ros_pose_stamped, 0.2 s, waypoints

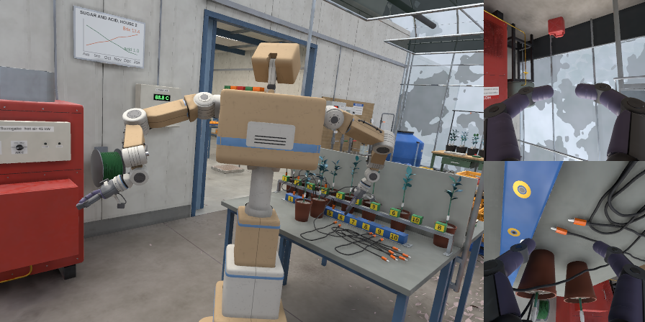R 251 -520 92, 16 36 -92, -90 44 2, 75, tips 0 -46 146, 0 46 147. L -275 680 212, -18 84 -50, -98 -21 0, 25, tips 0 21 130, 0 -20 131. Base. Camera -1373 183 625, 98 -6 -18, -4 -99 9
right_pose: {position: {x: 0.2506, y: -0.5204, z: 0.0923}, orientation: {x: -0.516, y: 0.832, z: 0.116, w: 0.166}}
right_gripper: {position: 0.0750}
right_thumb: {thumb_x: 0.0000, thumb_y: -0.0458, thumb_z: 0.1461}
right_index: {index_x: 0.0000, index_y: 0.0458, index_z: 0.1469}
left_pose: {position: {x: -0.2752, y: 0.6797, z: 0.2121}, orientation: {x: -0.674, y: 0.546, z: 0.388, w: 0.311}}
left_gripper: {position: 0.0248}
left_thumb: {thumb_x: 0.0000, thumb_y: 0.0210, thumb_z: 0.1304}
left_index: {index_x: 0.0000, index_y: -0.0204, index_z: 0.1306}
base: {forward: 0.0000, left: 0.0000, turn_left: 0.000}

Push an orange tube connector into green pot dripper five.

right_pose: {position: {x: 0.2219, y: -0.5298, z: 0.0855}, orientation: {x: -0.626, y: 0.772, z: 0.075, w: 0.077}}
right_gripper: {position: 0.0747}
right_thumb: {thumb_x: 0.0000, thumb_y: -0.0466, thumb_z: 0.1458}
right_index: {index_x: 0.0000, index_y: 0.0457, index_z: 0.1471}
left_pose: {position: {x: -0.2755, y: 0.6797, z: 0.2119}, orientation: {x: -0.675, y: 0.546, z: 0.388, w: 0.311}}
left_gripper: {position: 0.0246}
left_thumb: {thumb_x: 0.0000, thumb_y: 0.0211, thumb_z: 0.1306}
left_index: {index_x: 0.0000, index_y: -0.0211, index_z: 0.1305}
